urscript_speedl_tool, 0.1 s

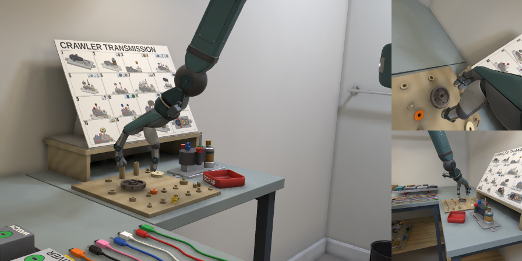R -125 268 1070, -2 100 1, -97 -2 26, 64, tips 16 8 125, 23 89 126, 7 86 125. Base. Camera 336, 1 17 99, 100 -5 0

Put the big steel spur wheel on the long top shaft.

speedl(in_tool([0.035, 0.008, 0.025, 0.00, 0.00, 0.00]), a=5)
rq_move(80)
set_thumb([0.000, -0.021, 0.000])
set_index([0.000, -0.018, 0.010])
set_middle([0.000, 0.028, 0.000])
set_base([0.000, 0.000, 0.00])
